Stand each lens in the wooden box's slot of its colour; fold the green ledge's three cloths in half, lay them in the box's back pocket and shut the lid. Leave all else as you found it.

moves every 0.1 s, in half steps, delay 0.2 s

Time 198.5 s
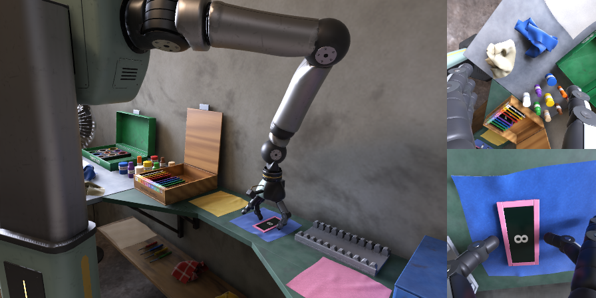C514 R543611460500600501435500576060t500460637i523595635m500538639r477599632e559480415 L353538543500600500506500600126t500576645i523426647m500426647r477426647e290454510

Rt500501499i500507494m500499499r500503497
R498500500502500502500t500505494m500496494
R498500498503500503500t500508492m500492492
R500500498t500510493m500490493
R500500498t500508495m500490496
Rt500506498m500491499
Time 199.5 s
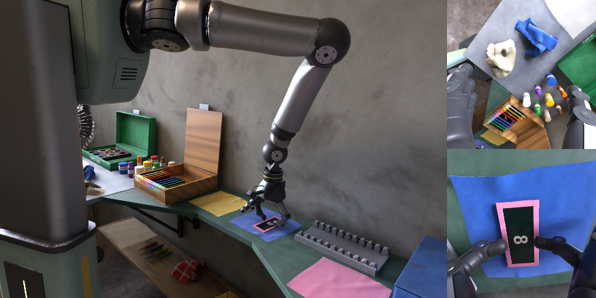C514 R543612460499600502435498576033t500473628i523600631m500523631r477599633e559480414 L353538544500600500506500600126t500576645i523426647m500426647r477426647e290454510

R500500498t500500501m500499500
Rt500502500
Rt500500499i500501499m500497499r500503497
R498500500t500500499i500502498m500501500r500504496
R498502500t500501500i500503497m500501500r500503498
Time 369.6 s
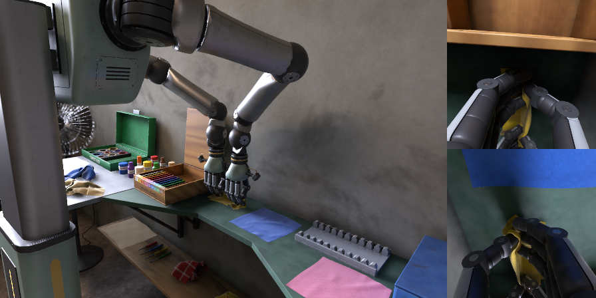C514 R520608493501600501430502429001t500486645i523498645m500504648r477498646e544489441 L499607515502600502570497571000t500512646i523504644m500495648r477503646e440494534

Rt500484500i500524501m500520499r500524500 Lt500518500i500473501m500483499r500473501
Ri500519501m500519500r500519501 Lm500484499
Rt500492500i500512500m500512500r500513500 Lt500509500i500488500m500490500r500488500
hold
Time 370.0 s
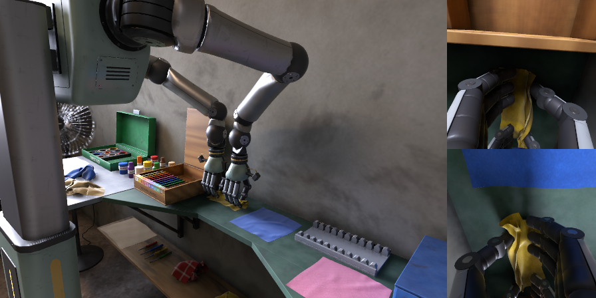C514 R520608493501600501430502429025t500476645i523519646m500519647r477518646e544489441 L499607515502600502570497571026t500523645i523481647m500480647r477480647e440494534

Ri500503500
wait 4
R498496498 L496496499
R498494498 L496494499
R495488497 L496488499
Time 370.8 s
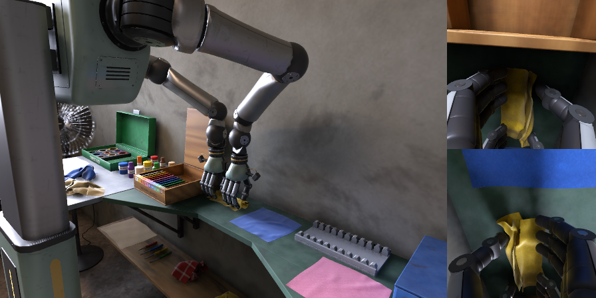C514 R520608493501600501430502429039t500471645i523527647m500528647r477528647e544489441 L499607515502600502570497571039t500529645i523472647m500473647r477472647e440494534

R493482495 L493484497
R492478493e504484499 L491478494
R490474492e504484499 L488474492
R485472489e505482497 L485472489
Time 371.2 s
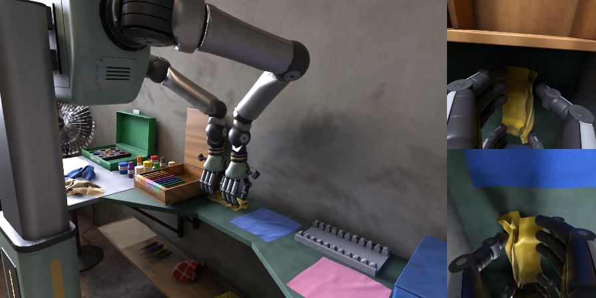C514 R520606492501600501429502429040t500471645i523527647m500528647r477528647e545488440 L499605514502600502570497571039t500529645i523472647m500473647r477472647e439493535

R483474485 L485474485
R482480483 L483478485
R482484483 L481484486
R485488485 L483490485
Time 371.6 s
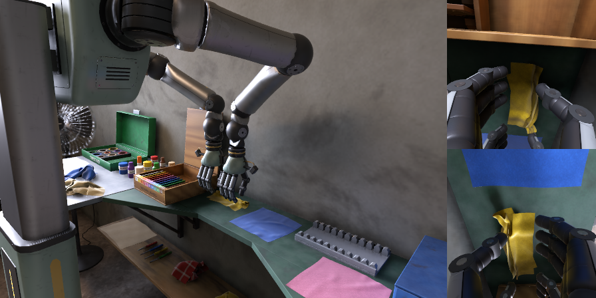C514 R517601490501600502430502429040t500471645i523527647m500528647r477528647e546484439 L496600512502600502570497571039t500529645i523472647m500473647r477472647e438490538

R488492490 L487492488
R491494494 L492494491
hold
hold
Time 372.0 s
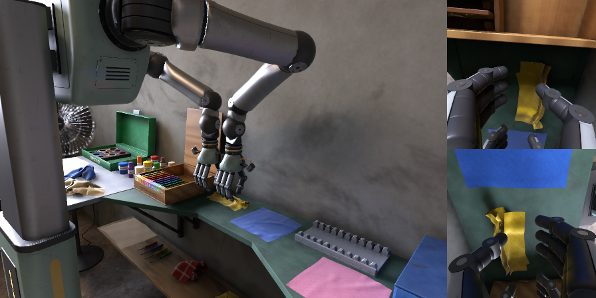C514 R514598487501600501430502429040t500471645i523527647m500528647r477528647e547483437 L493598509502600502570497571039t500529645i523472647m500473647r477472647e436489539

R498500498 L496500499
R495504497 L494502499
R493508495498500502500 L492506500498500502500
R491510494497500505500 L489512498495500505500
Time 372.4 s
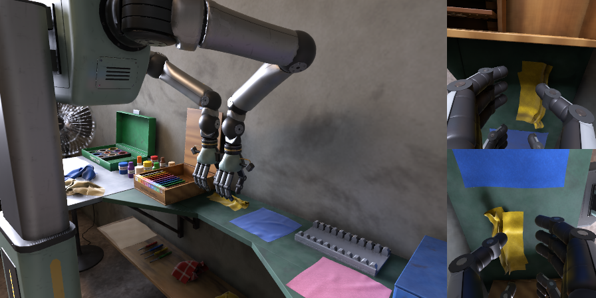C514 R514598487501600501429502429040t500471645i523527647m500528647r477528647e547483437 L493598508502600502570497571039t500529645i523472647m500473647r477472647e436489539

R491514494495500505500 L487516499495500505500
R490516492495500503500 L485518499495500505500
R488516492495500503500 L485516499495500505500
R488518492497500505500 L485518499495500505500
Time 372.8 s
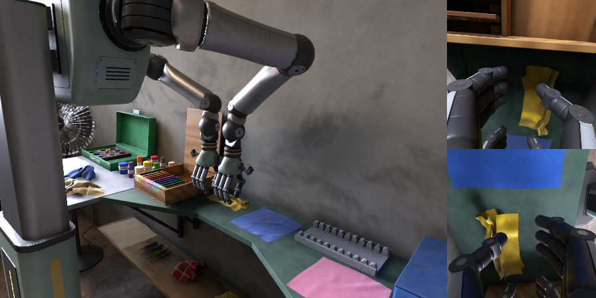C514 R513601485498600498429498429040t500471645i523527647m500528647r477528647e547485437 L491601508499600499570502571039t500529645i523472647m500473647r477472647e436490539

R490518492497500505500 L487518499495500505500
R494520493 L491520498
R495518497 L495518497
R495514497 L496516499
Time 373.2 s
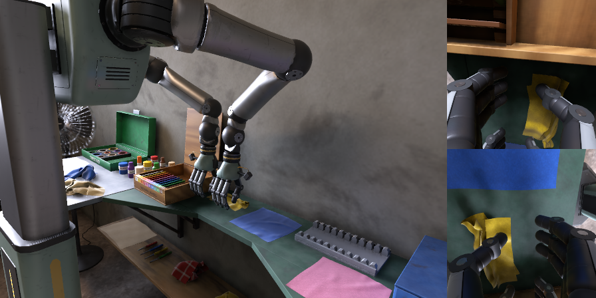C514 R511606484495600496430493429040t500471645i523527647m500528647r477528647e546488438 L488605508495600495570507571039t500529645i523472647m500473647r477472647e436493538

R498508498 L496510499
R498504500
hold
hold
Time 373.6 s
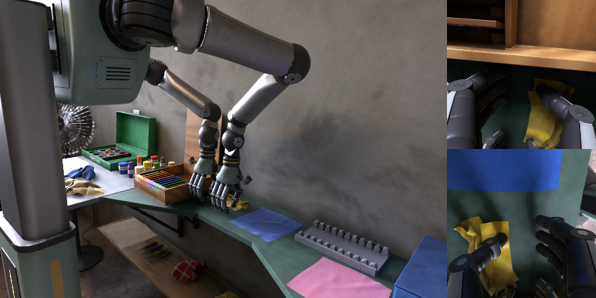C514 R511609483495600495430493429040t500471645i523527647m500528647r477528647e545490439 L488608508495600495570507571039t500529645i523472647m500473647r477472647e436496537

L498498500
hold
L498500500
R498500498 L498502498
R498502498 L498502498
R498504498
L498502498
hold
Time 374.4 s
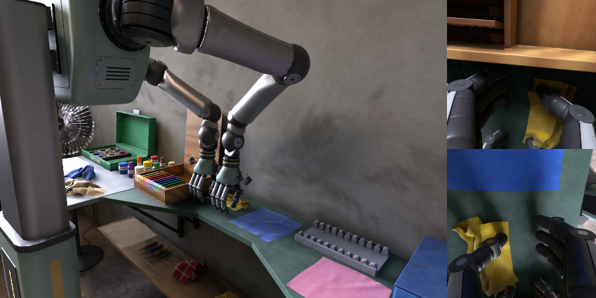C514 R511609483495600496430493429039t500471645i523527647m500528647r477528647e545490439 L488608508495600495570507571039t500529645i523472647m500473647r477472647e436496537

hold
R498504498
hold
R495502497t500499501 L496502499t500501501
L495502497
R492502493t500499501 L492502493
R490502490 L490502490
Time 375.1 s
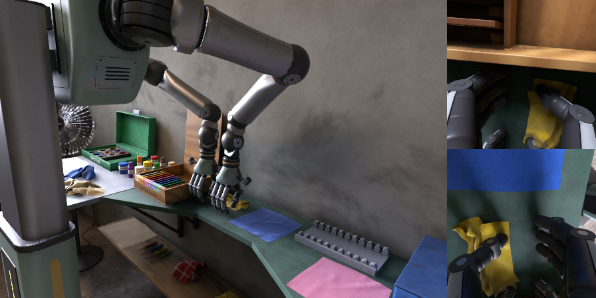C514 R511609483496600496429494429039t500471645i523527647m500528647r477528647e545491439 L488608508495600496570507571039t500529645i523472647m500473647r477472647e436496537

R487502488 L487502488
R485502487 L485502487
R485502485t500503500 L483502485
R484502483t500504500 L483502485t500496500
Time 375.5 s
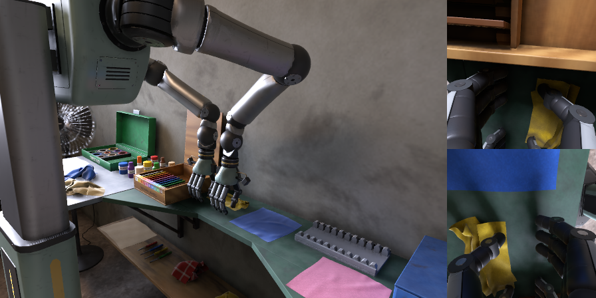C514 R509609482496600496429494429043t500467646i523527647m500528647r477528647e545491438 L487608507496600496570506571042t500532646i523472647m500473647r477472647e435496537

R485502485t500505500 L483502487t500496499
R486502484t500505499 L485502487t500495499
R486502484t500505499 L485502487t500495499
R487502486t500505499 L485500487t500495499
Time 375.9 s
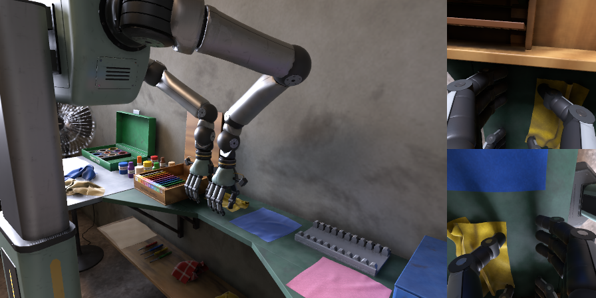C514 R507609480496600496429494429042t500468646i523527647m500528647r477528647e545491437 L485608504496600496570506571042t500532646i523472647m500473647r477472647e435496538

R487502486 L485502489
R487502486t500504499 L485502489
R487502486t500504499 L485500489
R485502487 L485500487
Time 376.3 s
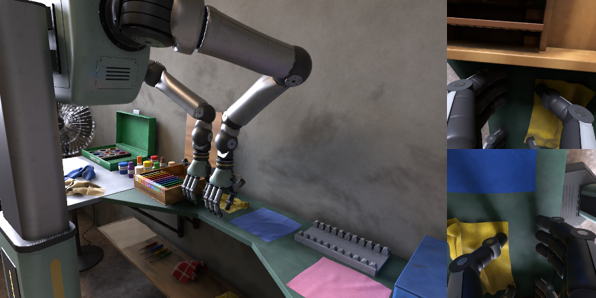C514 R505609478496600496430494429040t500470645i523527647m500528647r477528647e546492437 L482609502495600496570506571038t500529645i523472647m500473647r477472647e434497538

R485500487 L487502486
R487500486 L487502488
R487502488t500502500 L487500488t500499500
R487502488t500501500 L485500489
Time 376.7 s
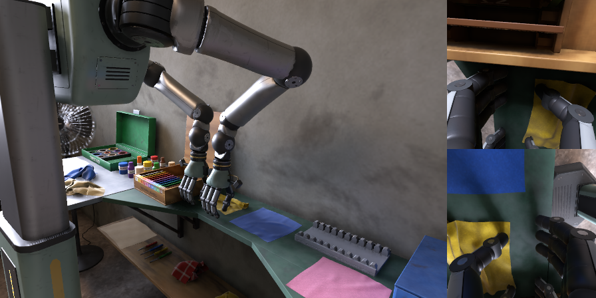C514 R502609475495600496430494429038t500472644i523527647m500528647r477528647e546492436 L480609500495600496570506571038t500529645i523472647m500473647r477472647e433497539

R487502486 L485502489
R487502486t500501500 L485502489
R485502487 L485500487
R485502485 L487502488
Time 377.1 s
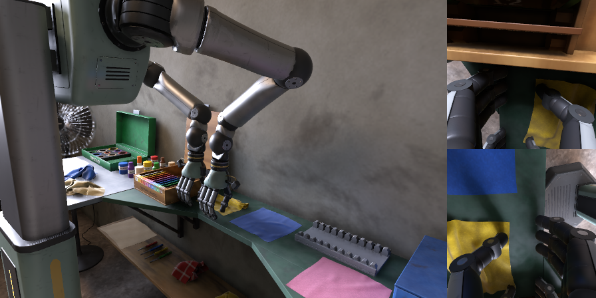C514 R501609474496600496430494429039t500471645i523527647m500528647r477528647e546493435 L478609498495600496570506571039t500530645i523472647m500473647r477472647e432498539

R486502484 L488502490
R489502488t500502500 L488500490
R492502491 L491500494
hold
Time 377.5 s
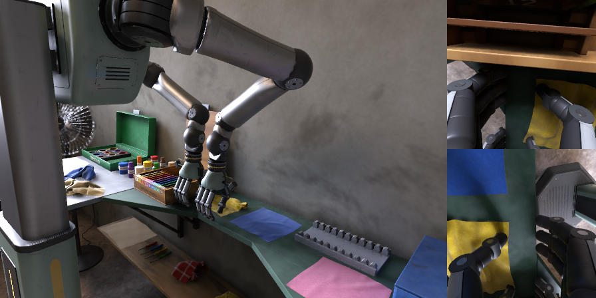C514 R498609471496600496430494429040t500470645i523527647m500528647r477528647e546493435 L476609496495600496570506571040t500530645i523472647m500473647r477472647e432498539

L496502499
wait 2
R495502495t500503500 L495500497
R492502493 L493500495
R492502491 L490502492
R489502488t500504499 L488502490
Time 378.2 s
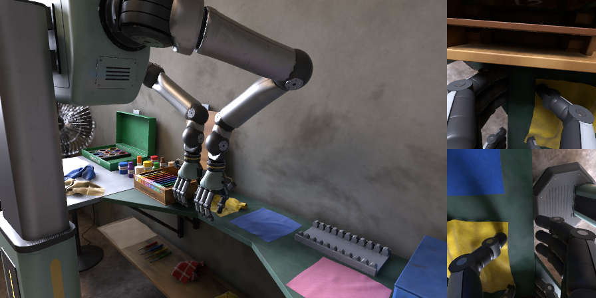C514 R498609471496600496430494429040t500470645i523527647m500528647r477528647e546493435 L475609495495600495570507571039t500529645i523472647m500473647r477472647e432499539

R487502486 L485500489
R487502486 L485502489
R487500486t500504499 L485502489
R489500488 L485500487
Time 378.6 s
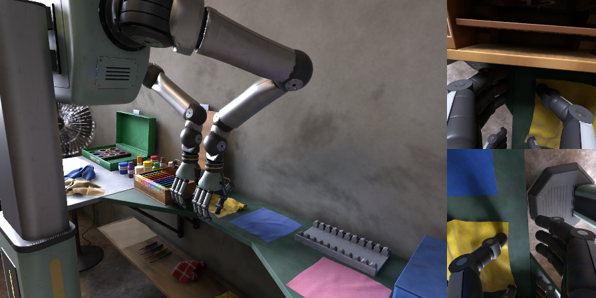C514 R496609469496600496430494429040t500470645i523527647m500528647r477528647e546494434 L474609493495600496570506571039t500530645i523472647m500473647r477472647e432499540

R490502490 L485500487
R490500490t500502500 L485502489
R487500488 L485502489
R487502488 L485500487
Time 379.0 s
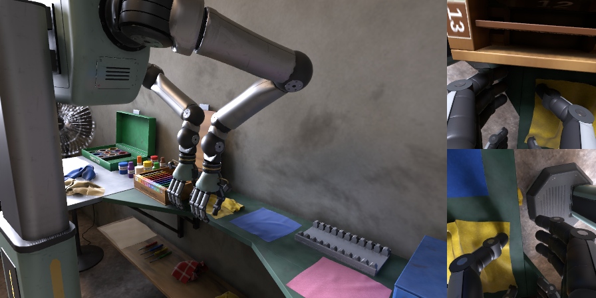C514 R494609467495600496430494429038t500472644i523527647m500528647r477528647e546495434 L471609491495600495570507571039t500529645i523472647m500473647r477472647e431500540

R487502488t500501500 L485500487
R487502488 L487502488
R487502488 L488502490
R490500490t500502500 L488500490
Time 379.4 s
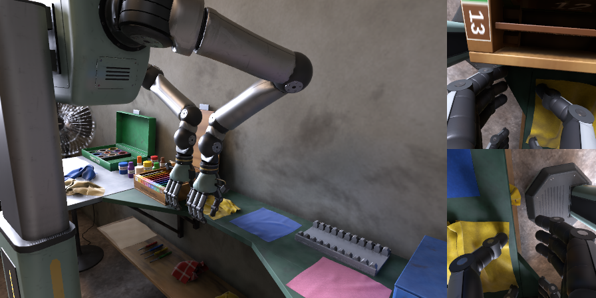C514 R493609465496600496430494429039t500471645i523527647m500528647r477528647e546495434 L469609488495600495570507571039t500530645i523472647m500473647r477472647e431501540

R492500491
L495500497
Lt500497500
hold
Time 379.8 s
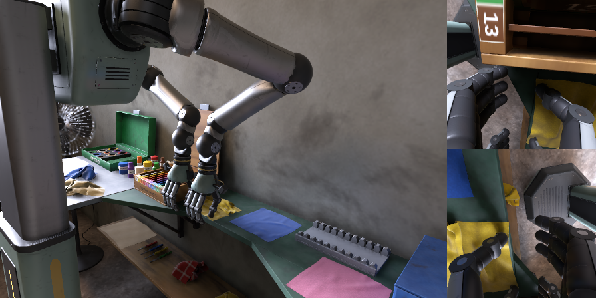C514 R491609464495600496430494429040t500471645i523527647m500528647r477528647e546496433 L468609487495600496570507571039t500530645i523472647m500473647r477472647e430501540

hold
R498494498t500504500i500496500m500496500r500497500 L498494498t500496500i500503500m500504500r500504500
R498486500500500500500i500498500m500498500r500499500 L500486498500500498500t500497499i500502499m500502499r500502499
R501476504502500498500t500509498i500495499m500495499r500495499 L502476502501500496500t500492498i500505499m500505499r500505499
R503470505503500497500t500501500i500498500m500498500r500498500 L505470505503502497500t500499500i500502500m500502500r500502500
R512474516502500498500t500504499i500497499m500497499 L515474515t500497499m500502500r500502500
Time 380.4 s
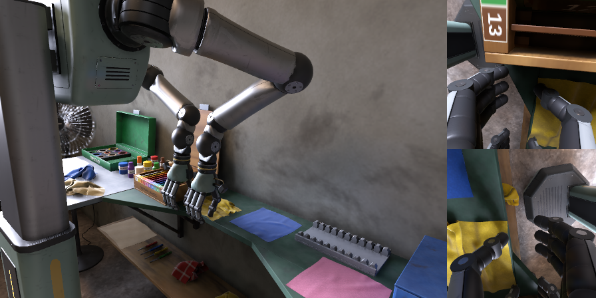C514 R491608464495600496430494429035t500473645i523525647m500526647r477526647e546495433 L468607487496600495570506571035t500527645i523474646m500475647r477474647e430500540

R521480524t500498500i500500501m500500501 L527480521502500498500t500502501m500500501r500500501
R527486529t500498500i500501500 L533486528
R529490531t500498501m500501500 L533492528m500499500
R529494533 L534494527
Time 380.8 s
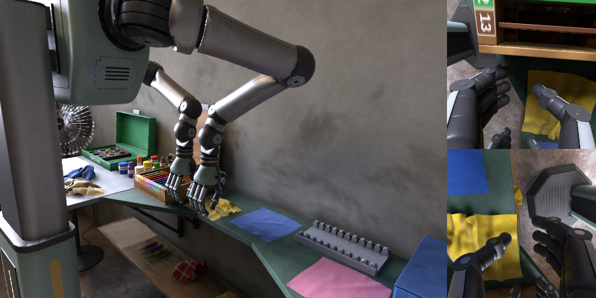C514 R494603467497600497430495429029t500477644i523523646m500523646r477524646e547491433 L471602490497600497571504571029t500524644i523476646m500477647r477476646e431497541

R531494530 L533494528
R529494531 L533494528
R529494529502500498500 L533496528
R524494526e498488511 L528496525
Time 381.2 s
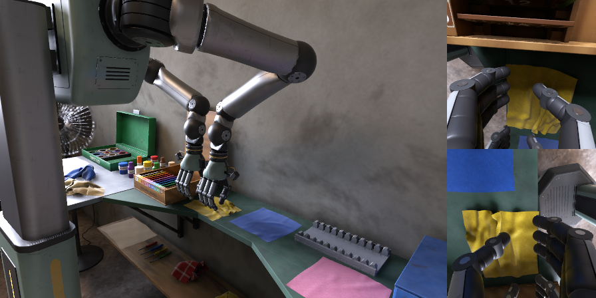C514 R501601474497600497430495429032t500475645i523524646m500524646r477524646e547489434 L479601496498600497571504571032t500525645i523476646m500476647r477476647e432494541

R519494523e497490513 L521496520
R512496516e498494509 L515496513
R508498510500500500500 L510496508
R503498503
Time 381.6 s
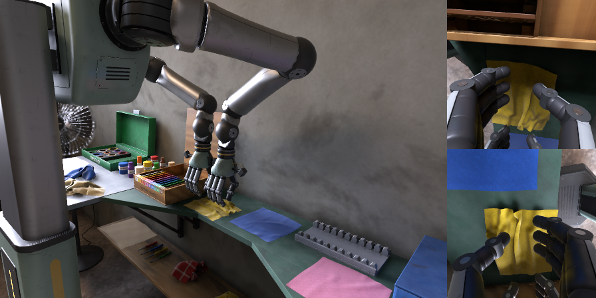C514 R507600480497600497430496429032t500475645i523524646m500524646r477524646e547487435 L486600502497600497571504571032t500525645i523476646m500476647r477476647e434493540

hold
hold
R496502499t500504500i500497500m500497500r500497500 L498504500
R496508499t500505500i500495500m500496500r500495500 L498508500
